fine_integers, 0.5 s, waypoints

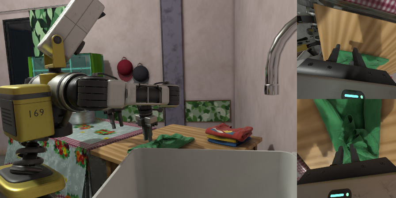R 490 9 57, 10 3 -99, -5 -100 -4, 21. L 427 168 116, 5 -20 -98, 100 -1 5, 40. Base. Camera -337 -827 400, 71 70 -12, 70 -71 -5
49021,920,5742,-30999,743,-1529,2061,42696,16762,11614,21075,20840,-1570,3979,0,0,0

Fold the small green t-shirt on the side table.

48809,567,8480,-31020,752,-1535,2061,42666,16656,11621,21075,20843,-1567,3979,0,0,3
